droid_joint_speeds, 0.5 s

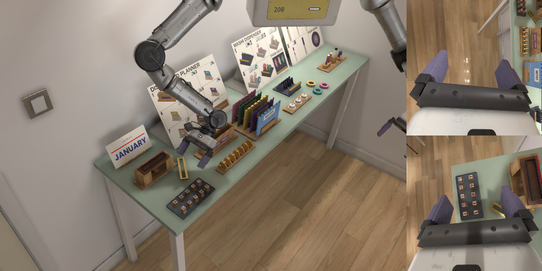R joints 40 52 -110 104 -6 -86 -38, 343 -382 162, 54 -54 -64, -71 -71 0, 94. L joints 1 41 -11 103 79 -65 138, 442 286 299, 28 -67 -68, -82 -54 19, 94. Torso joints 745. Camera 1208 -382 1024, -75 4 -66, 5 100 0

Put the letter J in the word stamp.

[-0.07, -0.26, 0.04, -0.29, 0.04, 0.06, 0.00, 0.48, 0.00, 0.00, 0.00, 0.00, 0.00, 0.00, 0.00, 0.00, 0.000]
